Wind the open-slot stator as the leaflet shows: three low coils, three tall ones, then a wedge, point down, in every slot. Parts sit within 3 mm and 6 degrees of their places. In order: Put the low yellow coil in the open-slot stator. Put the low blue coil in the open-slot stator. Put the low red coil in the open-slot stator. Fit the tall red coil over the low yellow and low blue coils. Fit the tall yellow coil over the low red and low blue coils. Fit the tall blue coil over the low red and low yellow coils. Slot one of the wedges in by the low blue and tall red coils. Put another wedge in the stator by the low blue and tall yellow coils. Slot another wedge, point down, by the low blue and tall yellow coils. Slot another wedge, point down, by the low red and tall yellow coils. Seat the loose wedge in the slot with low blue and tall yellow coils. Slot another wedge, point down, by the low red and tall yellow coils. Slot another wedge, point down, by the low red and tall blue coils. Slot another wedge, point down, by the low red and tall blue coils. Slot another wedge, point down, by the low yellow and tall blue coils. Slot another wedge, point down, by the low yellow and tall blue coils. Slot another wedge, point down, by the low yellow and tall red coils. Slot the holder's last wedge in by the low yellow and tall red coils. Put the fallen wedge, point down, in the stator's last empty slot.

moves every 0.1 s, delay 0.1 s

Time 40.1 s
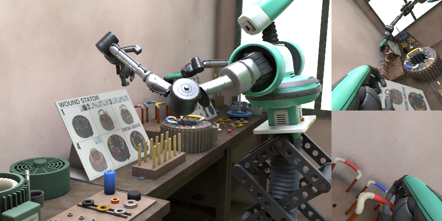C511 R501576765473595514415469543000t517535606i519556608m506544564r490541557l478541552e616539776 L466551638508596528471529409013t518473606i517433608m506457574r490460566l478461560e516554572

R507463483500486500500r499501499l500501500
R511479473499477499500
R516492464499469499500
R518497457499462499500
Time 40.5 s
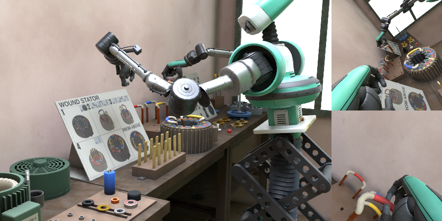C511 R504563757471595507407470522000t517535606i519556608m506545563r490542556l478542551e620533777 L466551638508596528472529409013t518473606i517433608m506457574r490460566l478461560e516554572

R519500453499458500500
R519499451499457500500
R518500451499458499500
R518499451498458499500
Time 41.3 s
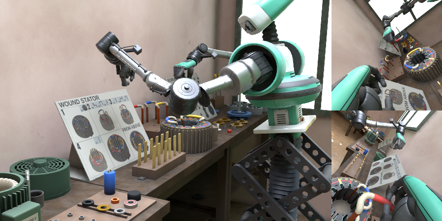C511 R520563716484596476444471422000t517535606i519556608m506545563r489542556l478542551e618536776 L466551638508596528471529409013t518473606i517433608m506457574r490460566l478461560e516554572

R518500450500457498500
R517500449500457499500
R517500449500458499500e445505474
R517500450500459499500e446502469
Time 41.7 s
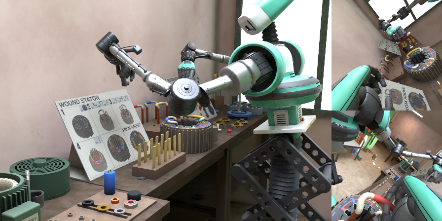C511 R527563696501596471498471404000t517535606i519556608m506545563r489542556l478542551e599540771 L466551638508596528471529409013t518473606i517433608m506457574r490460566l478461560e516554572

R516500454501462499500e450500466
R514502460501467499500e457501466
R510510472501477499500e472504475
R506518484500487499500e485507485
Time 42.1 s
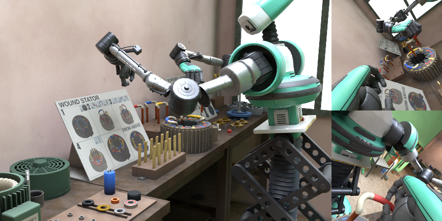C511 R534564678516596477545472415000t517535606i519556608m506545563r489542556l478542551e579541758 L466551638508596528472529409013t518473606i517433608m506457574r490460566l478461560e516554572

R503518494500495500500
R501513498
R500506500
R500502500
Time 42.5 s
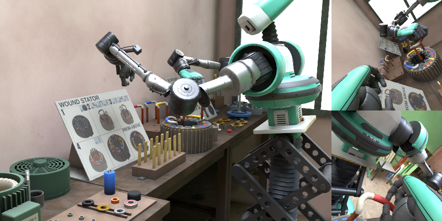C511 R535571675518596478551472419000t517535606i519556608m506545563r489542556l478542551e575543754 L466551638508596528471529409013t518473606i517433608m506457574r490460566l478461560e516554572

hold
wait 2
R500501500500498500500
R500504500501497500500
R501505499501497500500
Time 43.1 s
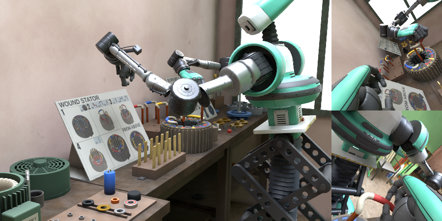C511 R535571675518596478552472419000t517535606i519556608m506545563r489542556l478542551e575544753 L466551638508596528471529409013t518473606i517433608m506457574r490460566l478461560e516554572

R501505499501497500500
R501505500
R500505500500498499500
R500505500
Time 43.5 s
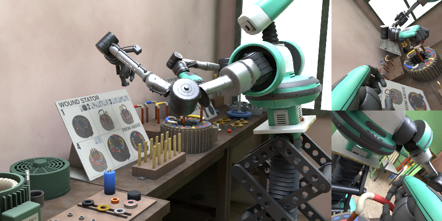C511 R535574675519596480555473421000t517535606i519556608m506545563r489542556l478542551e574545752 L466551638508596528472529409013t518473606i517433608m506457574r490460566l478461560e516554572

R500505500
R500505500
R501505500
R501505500
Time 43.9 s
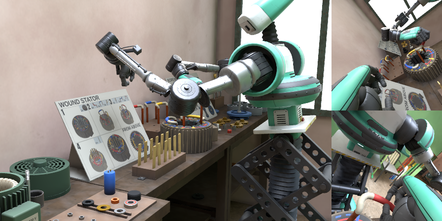C511 R535576675520596480555472422000t517535606i519556608m506545563r489542556l478542551e574546752 L466551638508596528471529409013t518473606i517433608m506457574r490460566l478461560e516554572

R500505500
R500505500
hold
hold
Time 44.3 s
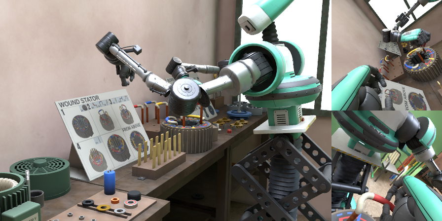C511 R535579675520596480555472422000t517535606i519556608m506545563r489542556l478542551e574547751 L466551638508596528471529409013t518473606i517433608m506457574r490460566l478461560e516554572

hold
R500503500
R500509500
R500520500501500500500e501505499
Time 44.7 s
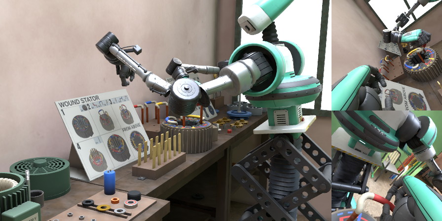C511 R535580675520596480555472422000t517535606i519556608m506545563r489542556l478542551e574548751 L466551638508596528471529409013t518473606i517433608m506457574r490460566l478461560e516554572

R500528500e501508499
R500534499e502512498
R500534499e502514497
R500528500e502511497
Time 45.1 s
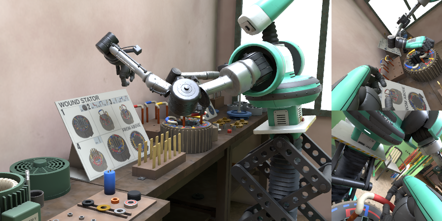C511 R535592675520596481555472421000t517535606i519556608m506545563r489542556l478542551e575552751 L466551638508596528472529409013t518473606i517433608m506457574r490460566l478461560e516554572

R501521500t503514492i503487492e502508498
R500512500t501505498i501495498
Rt500499500i500501500
R500500500t500499500
